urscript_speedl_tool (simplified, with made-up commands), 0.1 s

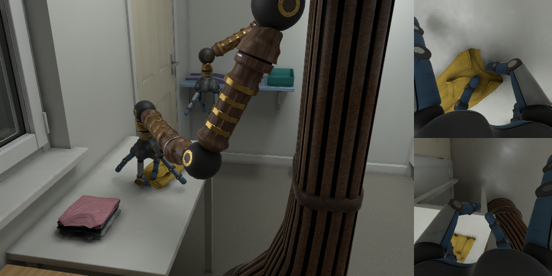R -2 591 1818, 1 100 0, 69 -1 -72, 20, tips 0 -20 179, 146 0 158, 0 20 179, -146 0 158. L -231 697 1268, 0 100 0, -35 0 -94, 33, tips 0 26 179, 146 0 158, 0 -26 179, -145 0 158. Base. Camera 1521, 0 38 92, 100 1 0

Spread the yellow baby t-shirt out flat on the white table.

right: speedl(in_tool([0.000, 0.000, 0.000, 0.00, 0.00, 0.00]), a=5)
right: rq_move(229)
right: set_thumb([0.000, 0.000, 0.000])
right: set_index([0.000, 0.000, 0.000])
right: set_middle([0.000, 0.000, 0.000])
right: set_ring([0.000, 0.000, 0.000])
left: speedl(in_tool([0.000, 0.000, 0.007, 0.00, 0.00, 0.00]), a=5)
left: rq_move(212)
left: set_thumb([0.000, 0.000, 0.000])
left: set_index([0.000, 0.000, 0.000])
left: set_middle([0.000, 0.000, 0.000])
left: set_ring([0.000, 0.000, 0.000])
set_base([0.000, 0.000, 0.00])
